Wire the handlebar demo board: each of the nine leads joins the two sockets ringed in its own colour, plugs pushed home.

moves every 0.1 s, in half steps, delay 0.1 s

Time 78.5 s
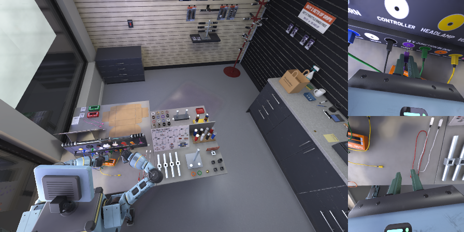C556 R417850360497600507594500535026e482786314 L334897390490578561599500516012e283808328

L501512506
L499504512
L498500514
L498498516
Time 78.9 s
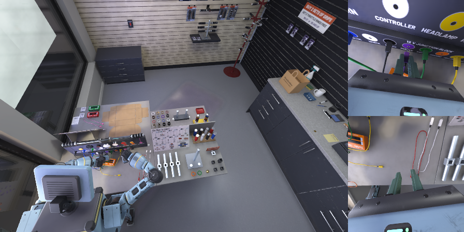C556 R417850360497600507594500535026e482786314 L333898392490577563599500516012e284810328

L498498518
L498500518
L496498521
L494498523
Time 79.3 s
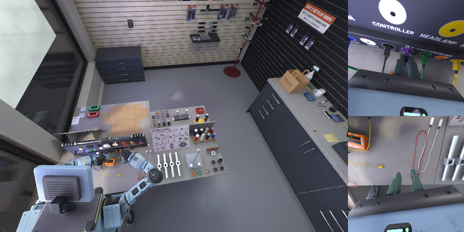C556 R417849359497600507594500535026e482786314 L333898394490578562599500516012e285810328

L494498523
hold
hold
hold
